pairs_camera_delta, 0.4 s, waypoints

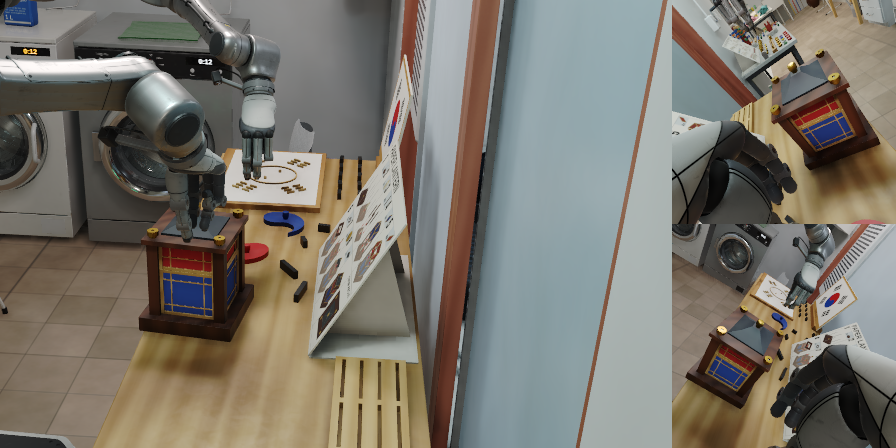R -210 2 1280, -5 91 41, 25 -39 89, 26, tips 15 30 134, 26 72 135, 6 72 135, -11 43 71. L -171 -112 1777, -4 91 41, -13 -42 90, 27, tips 15 -29 134, 25 -72 135, 7 -72 135, -11 -43 71. Base. Camera 842, 4 -91 -41

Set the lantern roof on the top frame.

R: position x=+0 y=+0 z=+2 rotation rx=+0.1 ry=-0.1 rz=-0.2 grip=+1 thumb thumb_x=+0 thumb_y=+0 thumb_z=+0 middle middle_x=+0 middle_y=+0 middle_z=+0 ring ring_x=+0 ring_y=+0 ring_z=+0 | L: position x=+0 y=+0 z=+0 rotation rx=+0.2 ry=+0.1 rz=-0.2 grip=+1 thumb thumb_x=+0 thumb_y=-1 thumb_z=-1 index index_x=+1 index_y=-1 index_z=+0 middle middle_x=+0 middle_y=-1 middle_z=+0 ring ring_x=-1 ring_y=+0 ring_z=+0 | base forward=+0 left=+0 turn_left=+0.0
